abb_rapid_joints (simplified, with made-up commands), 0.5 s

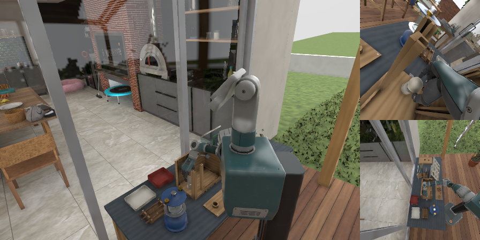R joints -20 41 32 73 85 -83 -98, 285 -499 856, 2 2 -100, 56 83 3, 31, tips 14 14 124, 15 76 125, 6 45 70, -10 42 62, -21 40 56. Torso joints 858. Base. Camera 159 577 1803, 14 -89 -43, -99 -13 -5
MoveAbsJ [-20.3,41.4,32.3,72.6,85.2,-82.9,-98.0], v10, fine, tool0;
g_MoveTo 31.1;
Set_thumb [14.1,14.3,123.9];
Set_index [14.9,76.0,124.6];
Set_middle [6.2,44.7,69.7];
Set_ring [-9.8,42.2,61.6];
Set_little [-21.2,40.1,56.2];
Set_torso [857.9];
Set_base [0.0,0.0,0.0];

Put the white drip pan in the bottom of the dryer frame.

MoveAbsJ [-22.4,42.1,34.4,76.4,86.0,-84.3,-95.1], v40, fine, tool0;
g_MoveTo 31.3;
Set_thumb [15.0,14.5,124.4];
Set_index [14.8,79.4,125.5];
Set_middle [6.2,43.7,73.8];
Set_ring [-9.8,40.2,65.6];
Set_little [-21.4,39.1,58.8];
